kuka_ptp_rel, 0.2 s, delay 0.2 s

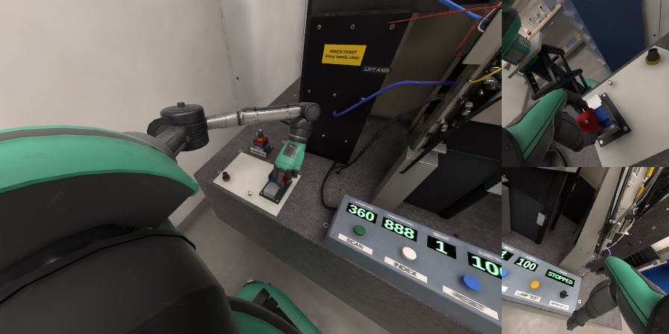R joints 25 120 -17 126 93 -41 36, 455 -360 991, 0 0 -100, 100 0 0, 96, tips 15 -12 123, 21 106 124, 4 106 125, -13 107 122, -28 104 102. L joints 74 50 -77 83 99 -108 -136, 438 280 790, 2 1 -100, 98 17 2, 38, tips 16 -19 124, 23 -72 125, 6 -72 125, -10 -43 56, -22 -42 51. Torso joints 210. Base. Head 45 41. Camera 131 59 1257, 42 54 -73, 70 -71 -12

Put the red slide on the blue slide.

L: PTP_REL {A1 -0.10, A2 0.58, A3 0.09, A4 -0.02, A5 -0.12, A6 -0.11, A7 -0.63}
L: GRIP(23.6)
